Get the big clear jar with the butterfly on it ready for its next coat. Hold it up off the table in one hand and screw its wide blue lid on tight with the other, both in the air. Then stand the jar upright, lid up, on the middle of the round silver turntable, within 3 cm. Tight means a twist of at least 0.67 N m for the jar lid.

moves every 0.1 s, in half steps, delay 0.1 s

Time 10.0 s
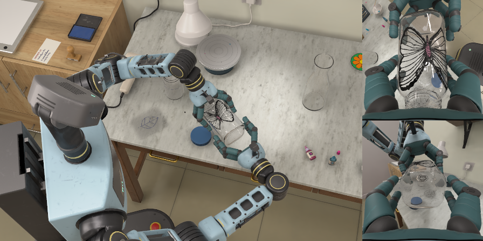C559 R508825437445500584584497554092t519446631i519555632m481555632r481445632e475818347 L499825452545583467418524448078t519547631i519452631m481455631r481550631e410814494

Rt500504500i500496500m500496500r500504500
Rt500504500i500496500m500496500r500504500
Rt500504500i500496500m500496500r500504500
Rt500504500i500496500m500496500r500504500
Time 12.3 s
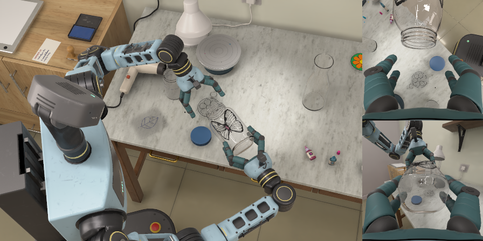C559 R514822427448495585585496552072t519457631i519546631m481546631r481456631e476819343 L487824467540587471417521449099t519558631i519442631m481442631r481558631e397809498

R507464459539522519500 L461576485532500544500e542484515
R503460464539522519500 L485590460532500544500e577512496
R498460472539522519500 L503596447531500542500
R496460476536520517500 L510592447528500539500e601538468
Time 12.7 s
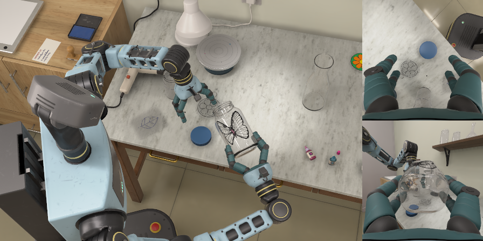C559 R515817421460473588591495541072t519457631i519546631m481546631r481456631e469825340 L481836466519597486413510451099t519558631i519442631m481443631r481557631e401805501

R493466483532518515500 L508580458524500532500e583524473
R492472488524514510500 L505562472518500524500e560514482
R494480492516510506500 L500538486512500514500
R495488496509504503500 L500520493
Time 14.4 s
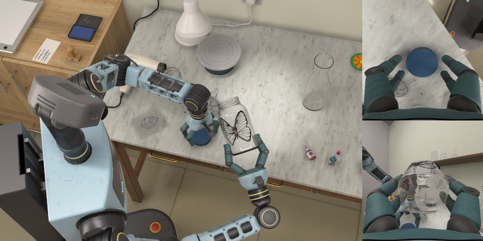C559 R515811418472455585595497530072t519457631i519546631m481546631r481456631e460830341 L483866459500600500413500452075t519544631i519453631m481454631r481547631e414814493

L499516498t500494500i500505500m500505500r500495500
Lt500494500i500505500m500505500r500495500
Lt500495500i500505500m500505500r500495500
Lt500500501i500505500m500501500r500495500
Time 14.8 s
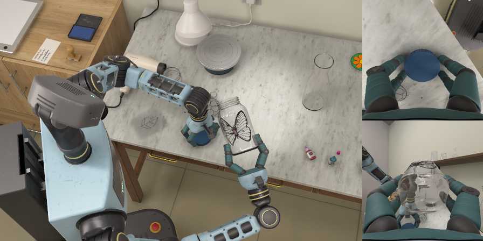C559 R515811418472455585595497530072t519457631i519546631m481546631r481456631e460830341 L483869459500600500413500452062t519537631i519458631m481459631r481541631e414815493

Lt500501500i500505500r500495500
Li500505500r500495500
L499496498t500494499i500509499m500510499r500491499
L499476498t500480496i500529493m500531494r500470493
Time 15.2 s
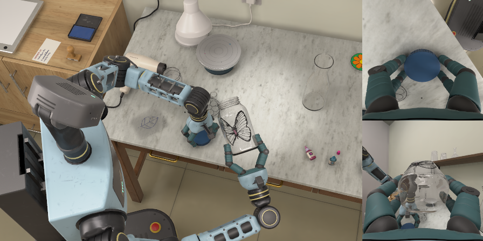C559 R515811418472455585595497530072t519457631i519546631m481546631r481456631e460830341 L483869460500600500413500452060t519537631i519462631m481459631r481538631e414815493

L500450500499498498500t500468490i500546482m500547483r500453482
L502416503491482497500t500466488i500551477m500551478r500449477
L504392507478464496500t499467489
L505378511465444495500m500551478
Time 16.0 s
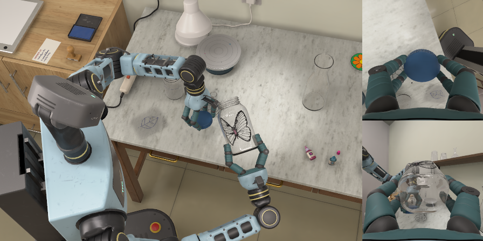C559 R515811418472455585595497530072t519457631i519546631m481546631r481456631e460830341 L485842462508597477438486423054t519534630i519464631m481462631r481536631e411810497

Ri501445482m501445482r501552482 L518376519444426513500e496470519
Ri501445482m501445482r501552482 L519376518442428517500
Ri501445482m501445482r501552482 L521376520440432521500e509478513
Ri501446482m501445482r501552482 L522376519438434527500e513472516
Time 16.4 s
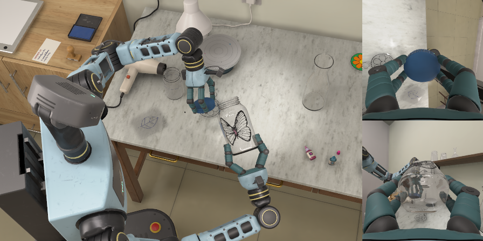C559 R515811418472455585595497530072t519457631i519546631m481546631r481457631e460830341 L488823464515587454473458413054t519534630i519464631m481462631r481536631e409806500

Ri501446482m501445482r501552482 L524376518436436531500e517472515
R496498498i501445482m501445482r501552482 L526378517434440535500
Ri501445482m501445482r501552482 L529380514434444537500
Ri501446482m501445482r501552482 L533382507433448540500
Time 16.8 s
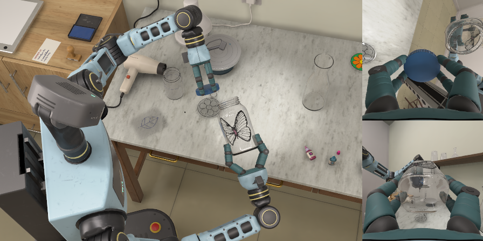C559 R515811418472455585595497530072t519457631i519546631m481546631r481457631e460830341 L492802467523568431514427433054t519534630i519464631m481462631r481536631e413801502

Ri501446482m501445482r501552482 L539390498437454542500
Ri501446482m501445482r501552482 L537418483444462538500
Ri501445482m501445482r501552482 L532450472455472530500
Ri501445482m501445482r501552482 L518478473472484519500
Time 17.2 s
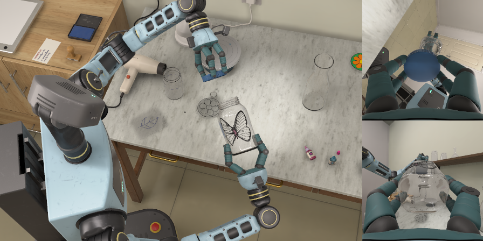C559 R515811418472455585595497530072t519457631i519546631m481546631r481457631e460830341 L498788467527552419540417461054t519534630i519464631m481462631r481536631e418800502

Ri501446482m501445482r501552482 L508490483485492510500
Ri501446482m501445482r501552482 L502496492
Ri501446482m501445482r501552482
Ri501446482m501445482r501552482
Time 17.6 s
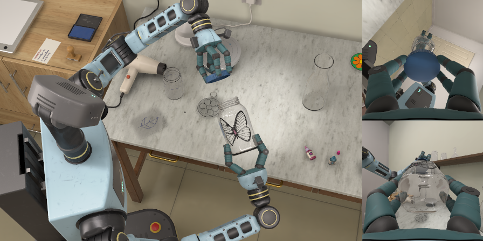C559 R515811418472455585595497530072t519457631i519546631m481546631r481457631e460830341 L499786464528546415547417471054t519534630i519464631m481462631r481536631e419801501

Ri501446482m501445482r501552482
Ri501446482m501445482r501552482 L499500496
Ri501446482m501445482r501552482 L504506485
Ri501446482m501445482r501552482 L509514470499500498500
Ri501446482m501445482r501552482 L517524453
Ri501446482m501445482r501552482 L521532438496500498500
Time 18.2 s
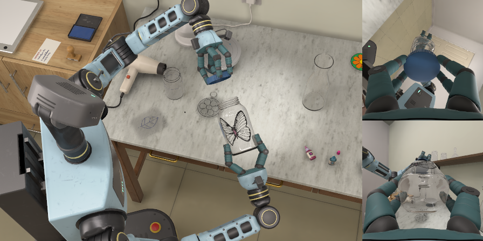C559 R515811418472455585595497530072t519457631i519546631m481546631r481457631e460830341 L500787463528545415547417471054t519534630i519464631m481462631r481536631e420802501

Ri501446482m501445482r501552482 L521532435
Ri501446482m501445482r501552482 L519530439
Ri501446482m501445482r501552482 L514524449
Ri501446482m501445482r501552482 L509518460
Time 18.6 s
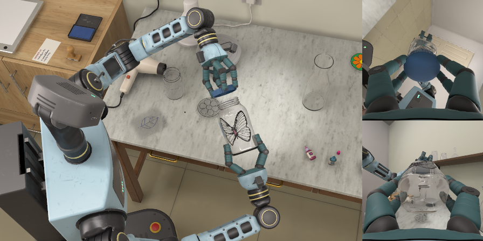C559 R515811418472455585595497530072t519457631i519546631m481546631r481457631e460830341 L504792453528544415546416472054t519534630i519464631m481462631r481536631e422805498

Ri501446482m501445482r501552482 L506514469
R499498498501500502500i501446483m501445483r501552482 L504510478502500496500
R499498498499496510500i501446483m501445483r501552482 L502506484508508483500
R497496499495490521500i501446482m501445482r501552482 L501500487513520462500
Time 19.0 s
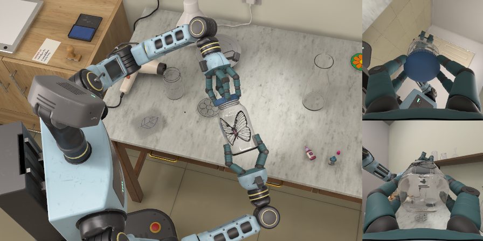C559 R515811418472455585595497530072t519457631i519546631m481546631r481457631e460830341 L506795449528544415546416472054t519534630i519463631m481462631r481535631e422807496

R498494501490482536500i501446482m501445482r501552482 L501500490522536432500
R497494502485476549500i501446482m501445482r501552482 L499500491530548408500
R497494502482470556500i501446482m501445482r501552482 L497500492536556392500
R497494502481468561500i501446482m501445482r501552482 L496500491539560382500
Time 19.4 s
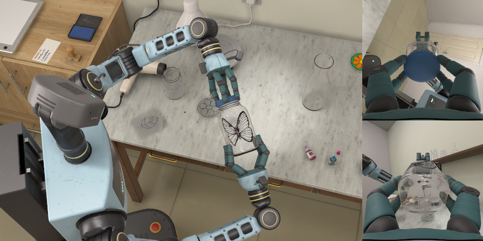C559 R515811417473455585592513537072t519457631i519546631m481546631r481457631e460830340 L506795448528544415516410459054t519534630i519463631m481462631r481535631e424808495

R497494502481468561500i501446482m501445482r501552482 L496500491541562381500
R497494502479468562500i501446482m501445482r501552482 L496500491541564378500
R497494502481468561500i501446482m501445482r501552482 L497500492541564378500
R498494504480468564500i501446482m501445482r501552482 L497500492541564378500
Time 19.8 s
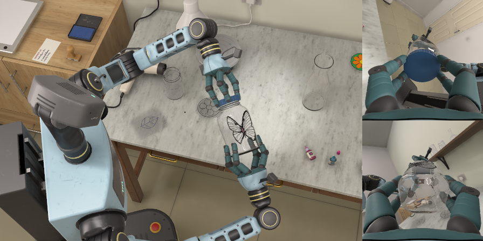C559 R515811417473455585576545548072t519457631i519546631m481546631r481457631e461830339 L506795447528545415449432447054t519533630i519463631m481462631r481535631e425810493

R498494504480468564500i501445482m501445482r501552482 L497502492542562380500
R497496502479468562500i501445482m501445482r501552482 L497502492542562380500
R497496502481466561500i501445482m501445482r501552482e512496485 L496504493542564380500
R497496502481466561500i501445482m501445482r501552482 L497504492542564380500
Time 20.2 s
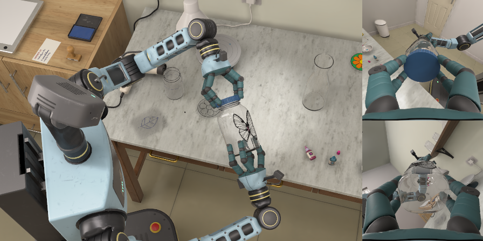C559 R516811418473455585547571552072t519458631i519546631m481546631r481457631e461830337 L505795447529545416407491463054t519533630i519463631m481462631r481535631e425813491

R497496502479468562500i502445482m502446482r502552482 L498502494542564380500
R497494502479468562500i502446483m502446483r502552482 L498502494542564380500
R497494502480468564500i502446483m502445483r502552482 L498502494542564380500
R497494502482468563500i502445482m502445482r502552482 L498504494541564378500
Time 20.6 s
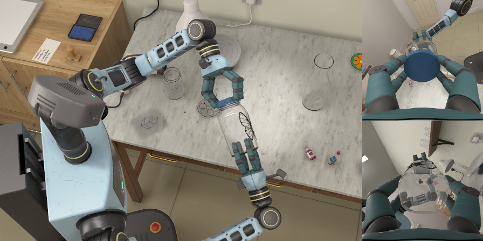C559 R516811418473456585507588548072t519458631i519546631m481546631r481457631e463829334 L505796447530545416421561505054t519534630i519463631m481462631r481535631e426815488

R498496504481466561500i502445482m502445482r502552482 L499504496541562378500
R498496504481466561500i502446483m502446483r502552482 L499504496542562380500
R497496502479466562500i502446483m502446483r502552482 L501502494542562380500
R497496502481468561500i502446483m502445483r502552482 L501502494542562383500
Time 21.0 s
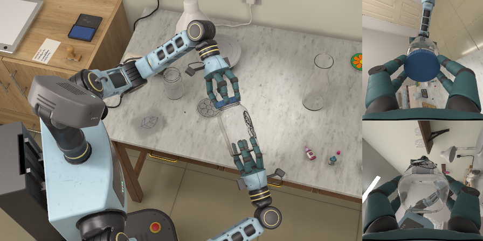C559 R516811418472456585475589538072t519458631i519546631m481546631r481457631e464829333 L505796447530544416471589536054t519534630i519463631m481462631r481535631e427816487

R497496502482472553500t500535493i502445483m502445483r502552482 L501502494536554399500
R497494502486478543500i502445482m502445482r502552482 L501500494529544418500
R497494502490484531500i502446482m502445482r502552482 L499500496522532439500
R495494503494488523500i502446483m502445483r502552482 L499500496516522456500
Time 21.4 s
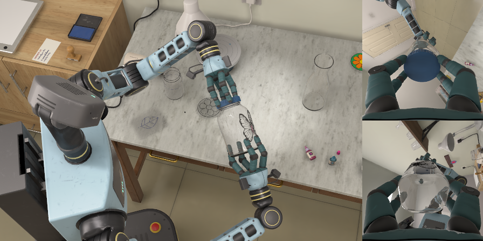C559 R516811418472456585445580523072t519458631i519546631m481546631r481457631e466828332 L506796447530544415534578552054t519533630i519463631m481462631r481535631e428817485

R495496503496492515500i502446483m502445483r502552482 L499500496512514471500
Ri502446483m502445483r502551482
Ri502446482m502445482r502551482
Ri502446482m502445482r502551482 L498500494t498469490i501551477m501550478r501450477
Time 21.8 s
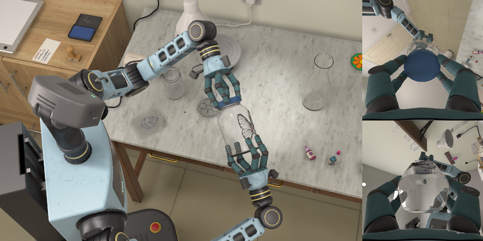C559 R516811418472456585439577519072t519457631i519546631m481546631r481457631e466828331 L506796447530544415551568553054t520533630i519463631m481462631r481536631e428817485

Ri502446482m502445482r502551482 Li501551477m501550478r501450477
Ri502446482m502445482r502551482 Li501551477m501550478r501450477
R496494501i502446482m502445482r502551482 Lt499476494i501541486m501540487r501460486
Ri502446482m502445482r502551482 Lt499492499i500515498m500515498r500486498
R497496499i502446482m502445482r502551482 Lt500501500i500499500m500499500r500501500
Ri502446482m502445482r502551482 Lt500503500i500497500m500497500r500503500
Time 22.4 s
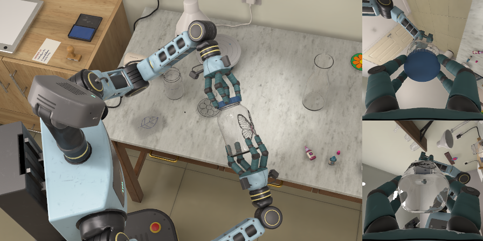C559 R516811418472456585439577519072t519457631i519546631m481546631r481457631e466828331 L506796447530544415551568553055t521534630i519462631m481462631r481537631e428817485

R497498499i502446482m502445482r502551482 L498500497t499505500i500496500m500495500r500504500
R499498498498498508500i502446482m502445482r502551482 L496494508501504494500t499519501i500484500m500483500r500516500
R500500500499500506500i502446482m502445482r502551482 L493490519500502500500t499534499i500473500m500469498r500528499
R503504501497504507500i502446482m502445482r502551482 L490484524503486512500t498526500i500477500m500477500r500524500e497492509
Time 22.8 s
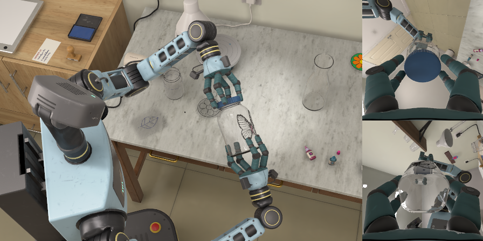C559 R516811418472456586436575518072t519458631i519546631m481546631r481457631e466828331 L506796447530544415553566553079t520548631i519452631m481451631r481547631e428817485

R503506505496506505500i502446482m502445482r502551482 L487482521506466527500t499512499i500487499m500488499r500514499
R507508507496510505500i502446482m502445482r502551482 L488484511508448538500
R508510509493512504500i502446482m502445482r502551482 L491488501507438543500t500499501i500499500m500501501
R511514512493514504500i502446482m502445482r502551482 L498496494503434544500
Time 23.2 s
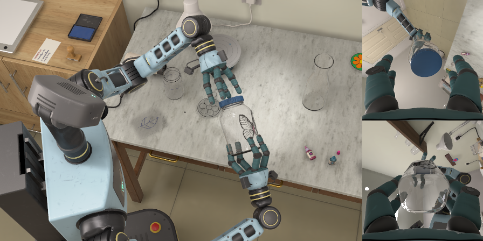C559 R517812419476457587435573518072t519458631i519546631m481546631r481457631e465828331 L504794451537551423533570563112t519567631i519434631m481433631r481566631e426816487

R513516513492516506500t499535493i502446483m502445482r502551482 L506502491500432543500
R514518514493518507500i502446483m502445482r502551482 L509508489498432540500
R514516514493518507500i502446482m502445482r502551482 L513510487496430537500
R512516514493518507500i502446482m502445482r502551482 L510512483495428532500e506500498
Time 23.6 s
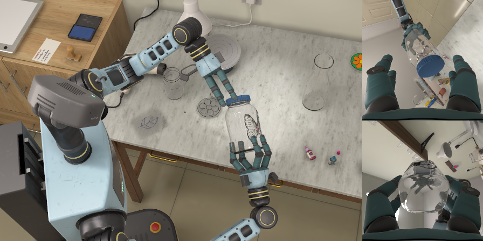C559 R520816422487461591434572521072t519458631i519546631m481546631r481457631e463830331 L506795450551563441487573567112t519566631i519434631m481434631r481566631e424814490

R511514512493516504500i502446482m502445482r502551482 L510512479495426528500
R509512511493514504500i502446483m502445482r502551482 L508512473494422523500
R508510509495510503500i502446483m502445482r502551482 L508514468492420517500
R506506506495508503500i502446483m502445482r502551482 L508518466492418513500
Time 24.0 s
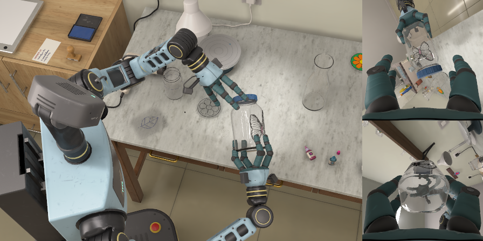C559 R522818424494465593434571523072t519458631i519546631m481546631r481457631e461831331 L508798448560569460456571555112t519566631i519434631m481434632r481566631e425814489

R503504505497506502500i502446483m502445482r502551482 L510520464490420507500
Ri502446483m502445482r502551482 L512520468492434503500
Ri502446483m502445482r502551482 L512518475496454501500
R499498498502502499500i502446483m502445482r502551482 L509512484497474499500
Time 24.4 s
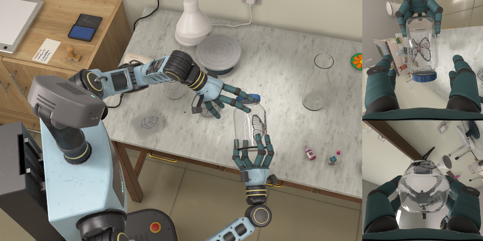C559 R523819425498467594434571523072t519458631i519546631m481546631r481457631e460831331 L510801443568571483435570529112t519566631i519434631m481434632r481566631e429816486

Ri502446483m502445482r502551482
Ri502446483m502445482r502551482
R497496499i502446483m502445482r502551482
Ri502446483m502445482r502551482
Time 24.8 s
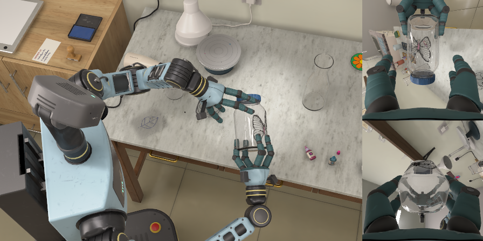C559 R523819425498467594434571524072t519458631i519546631m481546631r481457631e460831331 L511802442570571488433570524112t519566631i519434631m481434632r481566631e431817484

Ri502446483m502445482r502551482
Ri502446483m502445482r502551482
Ri502446483m502445482r502551482
Ri502446483m502445482r502551482
R497496499i502446483m502445482r502551482
Ri502446483m502445482r502551482
Ri502446483m502445482r502551482
Ri502446483m502445482r502551482
Ri502446483m502445482r502551482
Ri502446483m502445482r502551482
Ri502446483m502445482r502551482
Ri502446483m502445482r502551482 L501502497t499495499i500505500m500505499r500494500
Ri502446483m502445482r502551482 L508510497
Ri502446483m502445482r502551482 L518520495t500496500i500505500r500494500
Ri502446483m502445482r502551482 L532532493t500495500i500505500m500505500r500495500
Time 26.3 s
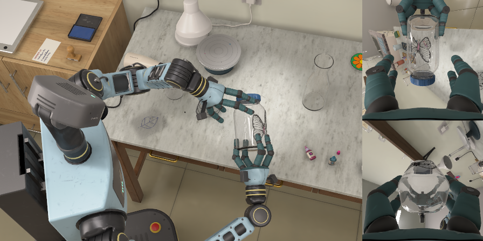C559 R523819425498467594434571524072t519458631i519546631m481546631r481457631e460831331 L512803442570571488433570524109t518562631i519437631m481438631r481562631e431817484

Ri502446483m502445482r502551482 L538540492t500494500i500505500m500506500r500495500
Ri503446483m502445482r502551482 L539540493498500501500t500495500i500504500m500506500r500495500
Ri503446483m503445482r503551482 L534536494t500495500i500504500m500505500r500495500
Ri503446483m503445482r503551482 L527528494t500495500i500504500m500505500r500495500
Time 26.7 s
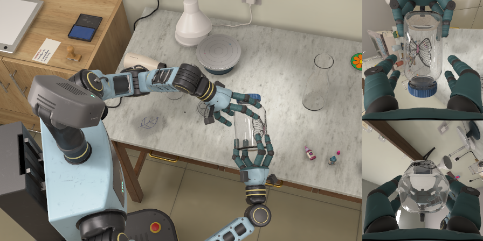C559 R523819425498467594434571524072t519458631i519546631m481546631r481457631e460831331 L517809441569571488433570524097t518556631i519443631m481444631r481556631e431818482

Ri503446483m503445482r503551482 L518520495500502500500t500495500i500504500m500505500r500495500
Ri503446483m503445482r503551482 L512514497t500495500i500504500m500505500r500495500
Ri503446483m503445482r503551482 Lt500495500i500504500m500505500r500495500
Ri503446483m503446482r503551482 L503504498t500495500i500504500m500505500r500495500
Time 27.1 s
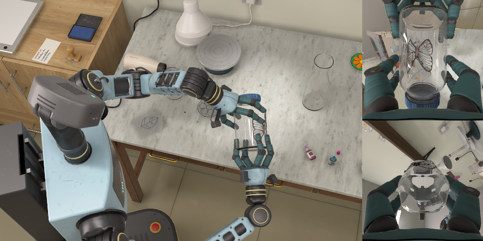C559 R523819425498467594434571524072t519458631i519546631m481546631r481457631e460831331 L521813441569571487432570524086t518550631i519447631m481449631r481550631e431819481

Ri503446483m503446482r503551482 Lt500499500i500504500m500501500r500499500
Ri503446483m503446482r503551482 Li500504500
Ri503446483m503446482r503551482 Li500499500
Ri503446483m503446482r503551482 Lt500485500i500519500m500522500r500478500
Ri503446483m503446482r503551482 Lt500470497i500541494m500543494r500457493
Ri503446483m503446482r503551482 Lt500460492i500555484m500557483r500443483
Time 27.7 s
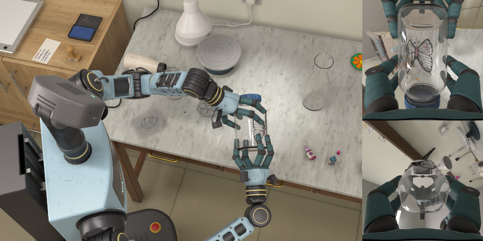C559 R523819425499467594434571524072t519458631i519546631m481546631r481457631e460831331 L522813441569571487432570524077t518546631i519453631m481452631r481547631e431819481

Ri503446483m503446482r503551482 Lt500462492i500555484
Ri503446483m503446482r503551482
Ri503446483m503446482r503551482
Ri503446483m503446482r503551482
Ri503446483m503446482r503551482
R496498498t499518499i502470497m502470497r502528496
R496500498t500501500i500501500m500501500r500501500 L498498501
R495500496t500498500i500502500m500502500r500498500
R497500495t500496500i500504500m500504500r500496500 L498496504
R497502492t500488500i500509500m500509500r500490500 L499492513
R498504487t500480499i500520499m500518499r500481499 L498488530
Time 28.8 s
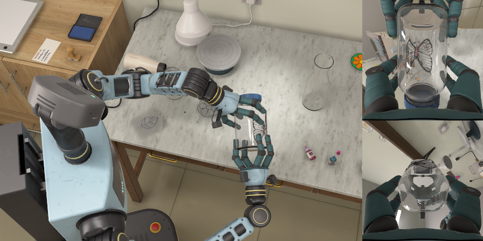C559 R523819424498466594434571524080t519453631i519550631m481550631r481453631e460831331 L522813441569571487432570524076t518545631i519453631m481452631r481546631e431819481

R499506477t500484500i500514500m500512500r500485500 L498484554504496502500
R498510465t500493500i500506500 L495482583512490507500
R499514452i500499500r500498500 L498482605522480512500
R500520442 L498484615534470518500
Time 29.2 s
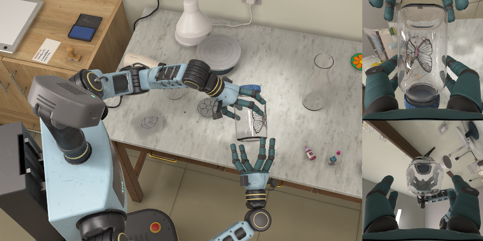C559 R523821420498466594434571524111t519436631i519564631m481564631r481437631e459832328 L522811452567574493430567524076t518545631i519453631m481452631r481546631e430816485

R499520438 L498490619543464524500
R500520440 L498496619548460528500
R499516448 L498502619549458530500
R498512461 L495506619551458529500
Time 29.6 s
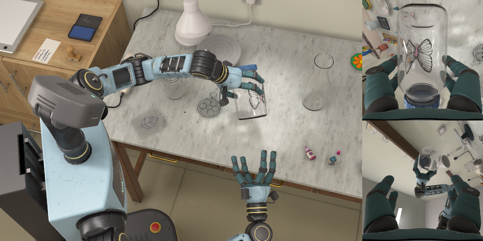C559 R523824411498466594434571524110t519437631i519563631m481563631r481438631e457832323 L522811472555580523417550523076t518545631i519453631m481452631r481546631e435808489

R498506472 L495510619551458529500
L494514620551458529500
L494518620551458529500
R498500497 L493520618551458529500
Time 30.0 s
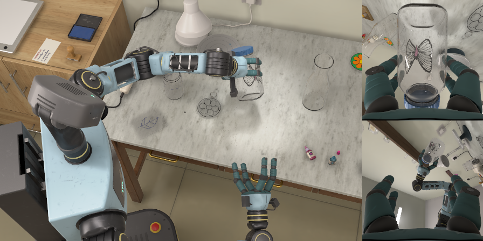C559 R523825408498466594434571524110t519437631i519563631m481563631r481438631e456833322 L521814489537578551407533516076t518545631i519453631m481452631r481546631e438804490

L490522618552458530500
L486524615552458530500
L483528615552458530500
L479530615551458529500
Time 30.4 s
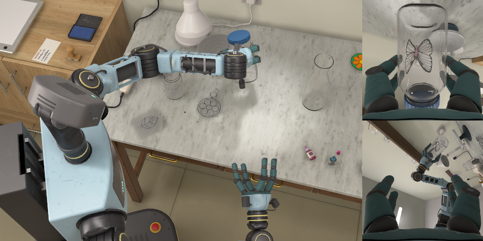C559 R523825408498466594434571524110t519437631i519563631m481563631r481438631e456833322 L520818509510565576401515500076t518545631i519453631m481452631r481546631e442800490

L473532614548460528500
L466532612544464526500
L463530599535474520500
L461526582522484512500
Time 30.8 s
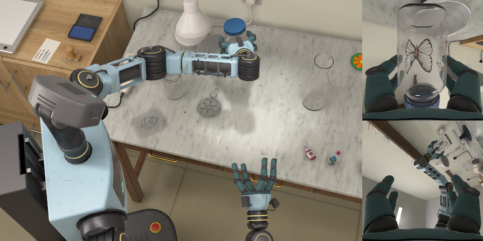C559 R523825408498466594434571524110t519437631i519563631m481563631r481438631e456833322 L515823527484544588402502481076t519545630i519453631m481452631r481546631e447798487

L467518556
hold
hold
L496498501
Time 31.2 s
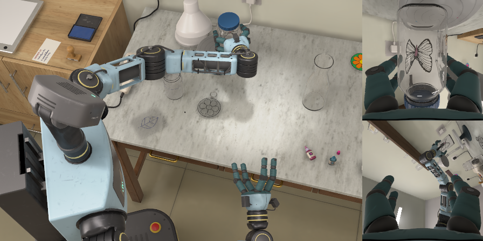C559 R523825408498466594434571524110t519437631i519563631m481563631r481438631e456833322 L511826536478537590403500476076t519545630i519453631m481452631r481546631e446799487

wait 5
L498494497
hold
hold
hold
L492498503
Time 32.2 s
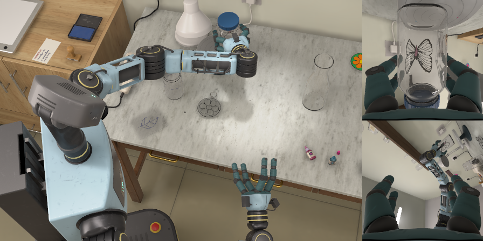C559 R523825408498466594434571524110t519437631i519563631m481563631r481438631e456833322 L511826537478537590403500476076t519545630i519453631m481452631r481546631e446799488

L488500511501500502500
L480508521
L477514527
L476520526
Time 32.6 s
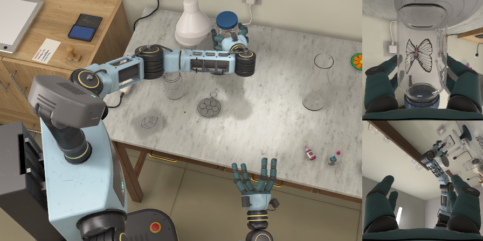C559 R523825408498466594434571524110t519437631i519563631m481563631r481438631e456833322 L509827539478536590403500476076t519545630i519453631m481452631r481546631e445799488

L480520521
L484518513
L490516507
L494512502
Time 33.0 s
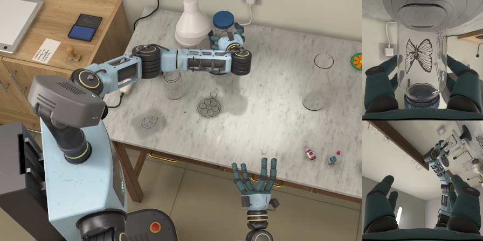C559 R523825408498466594434571524110t519437631i519563631m481563631r481438631e456833322 L506830542478536590403500476076t519545630i519453631m481452631r481546631e442800490

L497508499
hold
hold
hold
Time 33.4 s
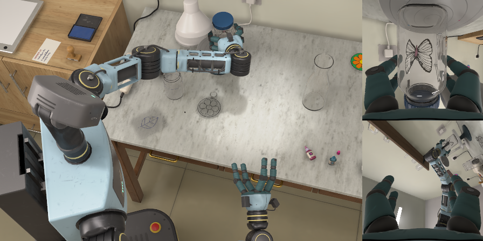C559 R523825408498466594434571524110t519437631i519563631m481563631r481438631e456832322 L506832543478536591403500476076t518545630i519453631m481452631r481546631e442801490

hold
L499502498t500481499i500530497m500531497r500470497
L498500497t501500500i500499500m500499500r500499500
L499500496t500502500i500498500m500498500r500502500
L500498493t500504500i500496500m500496500r500504500
L505494479t500511500i500491500m500491500r500510500
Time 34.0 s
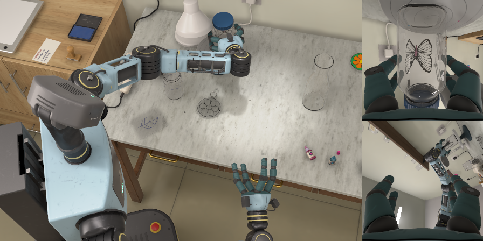C559 R523825408498466594434571524110t519437631i519563631m481563631r481438631e456832322 L506832542478536591403500476081t519548630i519450631m481449631r481548631e442801489

L510488462t500514500i500488500m500488500r500513500
L521478431t500509500i500493500m500494500r500508500
L534470403t500503500i500498500
L546468385t500499501
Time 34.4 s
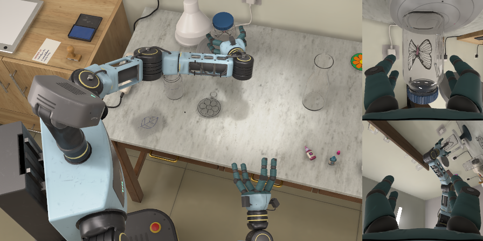C559 R523825408498466594434571524110t519437631i519563631m481563631r481438631e456833322 L508830536478536590403500477104t519560631i519440631m481440631r481559631e443801488

L554470382m500501500
L550478399t500499500
L540486423
L524492453
